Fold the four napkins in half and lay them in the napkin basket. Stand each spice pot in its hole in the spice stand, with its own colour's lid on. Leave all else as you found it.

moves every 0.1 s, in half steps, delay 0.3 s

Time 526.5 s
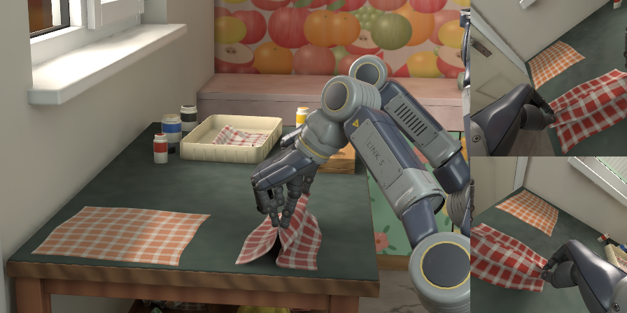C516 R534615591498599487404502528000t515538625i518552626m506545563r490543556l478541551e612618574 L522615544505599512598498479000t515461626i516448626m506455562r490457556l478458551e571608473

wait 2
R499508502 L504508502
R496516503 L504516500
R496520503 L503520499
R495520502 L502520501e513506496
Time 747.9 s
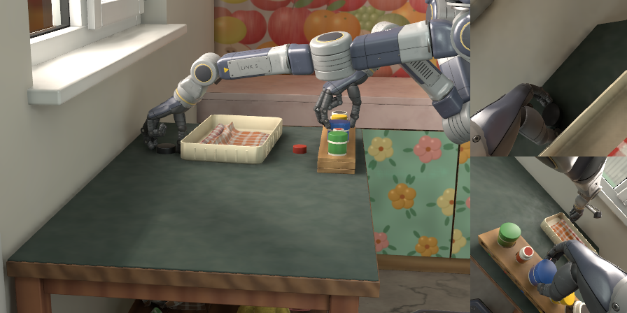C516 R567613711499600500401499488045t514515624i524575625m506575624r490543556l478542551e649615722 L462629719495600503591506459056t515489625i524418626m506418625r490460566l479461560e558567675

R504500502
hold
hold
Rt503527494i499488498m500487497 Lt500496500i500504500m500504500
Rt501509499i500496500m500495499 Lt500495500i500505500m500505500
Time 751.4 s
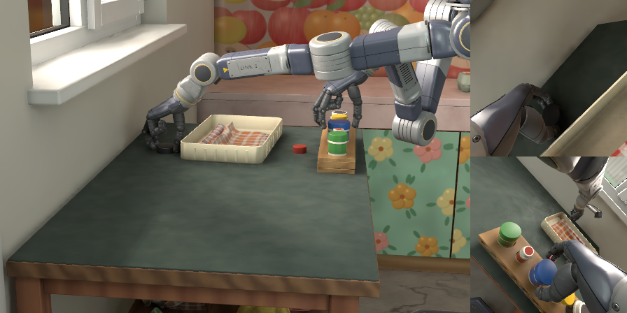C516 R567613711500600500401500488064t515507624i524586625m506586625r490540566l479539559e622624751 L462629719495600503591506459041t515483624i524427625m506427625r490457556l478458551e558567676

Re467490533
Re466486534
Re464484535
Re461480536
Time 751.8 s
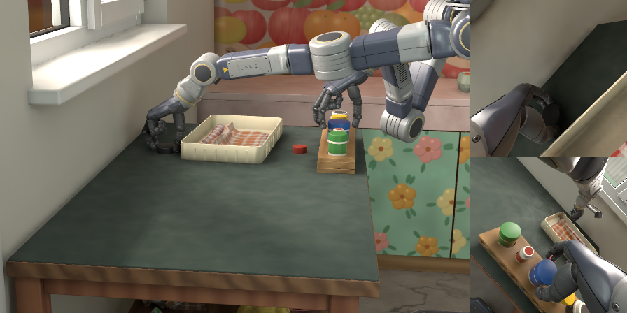C516 R567613711500600500401500488064t515507624i524586625m506586625r490540566l479539559e616622757 L462629719495600503591506459041t515483624i524427625m506427625r490457556l478458551e558567676

Re460478538
R501496498e455470539 L505496498
R502482496497500501500e421436556 L505484498
R503470499498500499500e402408562 L504470497
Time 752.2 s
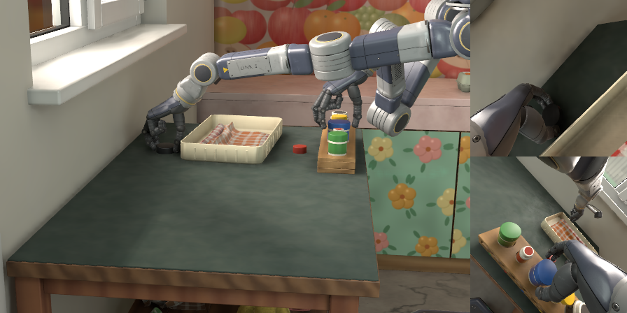C516 R567613711500600500401500488064t515507624i524586625m506586625r490540566l479539559e608619765 L462629719495600503591506459041t515483624i524427625m506427625r490457556l478458551e558567676

R503462504e411398549 L503452499
R503456504500500500500e429402533 L506438501500502500500
R502460517e456422538 L518430500
R504472540e484444557 L534430500500502500500e493466431
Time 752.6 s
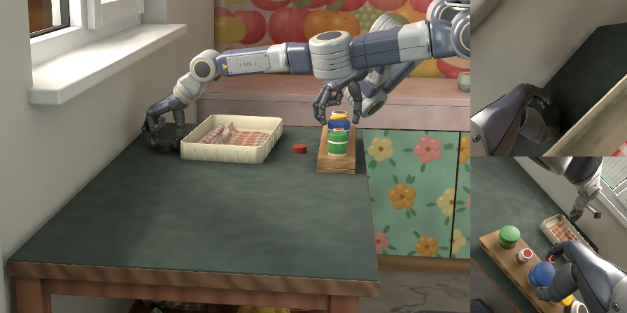C516 R567609711499600500401499488064t515507624i524586625m506586625r490540566l479539559e592606776 L461626719495600503591506459041t515483624i524427625m506427625r490457556l478458551e558566673

R503484558e504456579 L548440498500502500500e496466426
R504490570e519460593 L560456502500504500500e502474431
R503494572e531458597 L564468506500506500500
R503498567e539454590 L565478509
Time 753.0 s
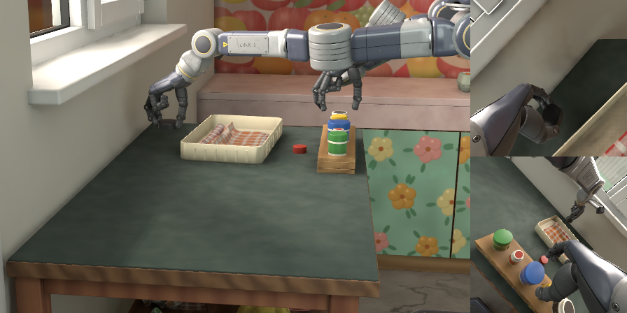C516 R568602716499600500401499488064t515507624i524586625m506586625r490540566l479539559e581588786 L464612719495600503590506458041t515483624i524427625m506427625r490457556l478458551e556559662

R505498564e547458588 L567484515501504498500
R506498562e556478574 L570486516500506500500
R506500562e564500563 L574490518500506500500
R505500559e569510554 L575490521501506498500
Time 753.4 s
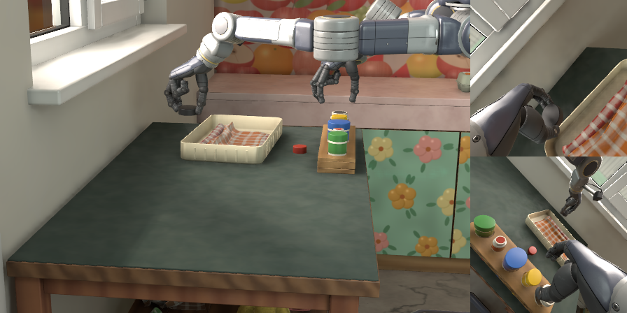C516 R568601731499600500401499488064t515507624i524586625m506586625r490540566l479539559e587578807 L477604719494600502589506455041t515483624i524427625m506427625r490457556l478458551e557554648

R504498556e570510548 L574492523499506497500
R504498556 L573494520498506499500
R505500555 L573496520500506500500
R504500552 L572496517500506500500
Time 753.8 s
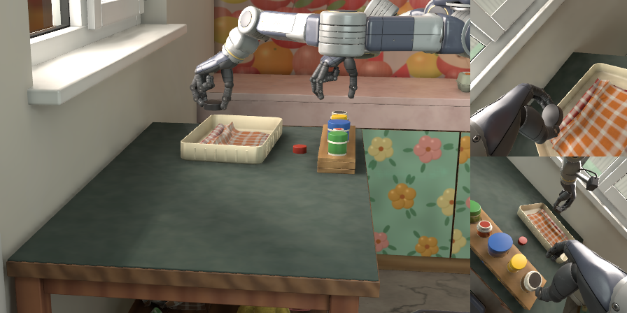C516 R569601745500600500401500488064t515507624i524586625m506586625r490540566l479539559e601577822 L493602724494600503587506452041t515483624i524427625m506427625r490457556l478458551e559551640

R504500549 L569496518e502490496
R505502547 L569498518501504498500e501492498
R505504547 L571500519501506498500e501492498
R505504547 L571500519500506500500
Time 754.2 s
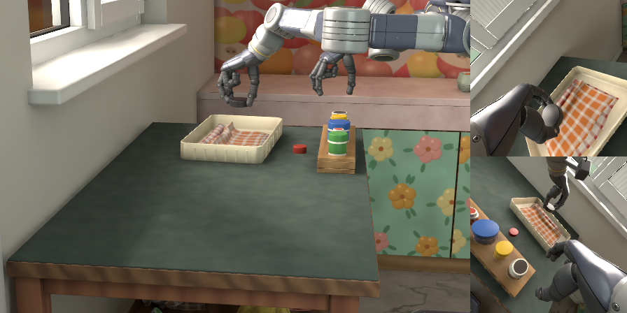C516 R570601757500600500401499488064t515507624i524586625m506586625r490540566l479539559e618580830 L509601728494600503585506448041t515483624i524427625m506427625r490457556l478458551e560549637

R505506546e560524497 L569498518500506500500
R504506545 L569498520500506500500
R503506542 L569498520498506499500
R503506538 L571498519e494492520
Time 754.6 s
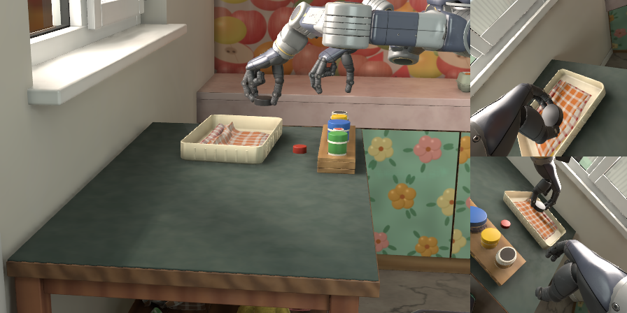C516 R571602768500600500401500488064t515507624i524586625m506586625r490540566l479539559e634583833 L524601732495600503583506445041t515483624i524427625m506427625r490457556l478458551e560547637

R503506533 L569500516501504498500e496492521
R503506533 L553500512501504498500
R501504523 L523498503500502500500
hold
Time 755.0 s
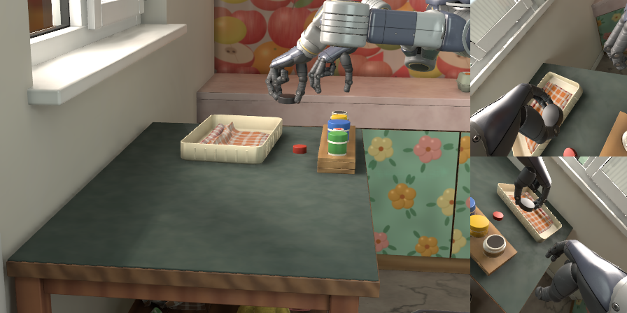C516 R571603778500600500401499488064t515507624i524586625m506586625r490540566l479539559e646587832 L540601737495600503581506442041t515483624i524427625m506427625r490457556l478458551e559546640

L501500498
hold
R503498499
hold
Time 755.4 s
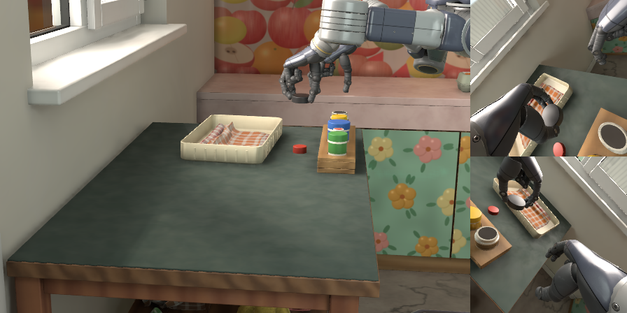C516 R571604783500600500401500488064t515507624i524586625m506586625r490540566l479539559e651589831 L546601738495600503580506440041t515483624i524427625m506427625r490457556l478458551e559545642

hold
L499500497
hold
hold
R503498499
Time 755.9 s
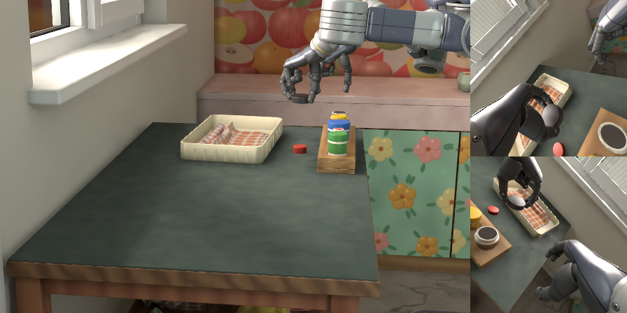C516 R571604783500600500401500488064t515507624i524586625m506586625r490540566l479539559e651588831 L546601738495600503580506440041t515483624i524427625m506427625r490457556l478458551e559545642

R502500510 L513498500
R501500523500502500500 L523500503500502500500
R503500533 L535500507500504500500
R503500538 L544500507
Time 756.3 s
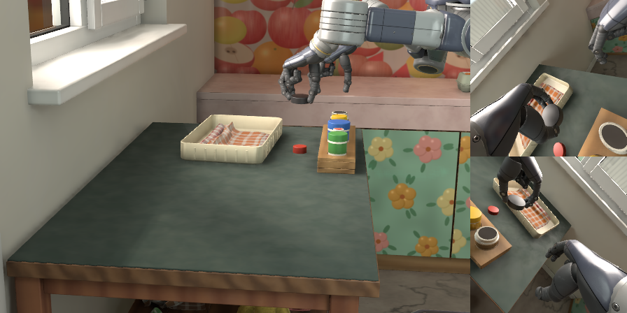C516 R572604783500600500401500488064t515507624i524586625m506586625r490540566l479539559e651588831 L546601738495600503580506440041t515483624i524427625m506427625r490457556l478458551e559546642

R503500538 L545500508500502500500e495498518
R502500535 L545500508500504500500e497494523
R501502528 L545502508e496494521
R501502521 L545504508500502500500
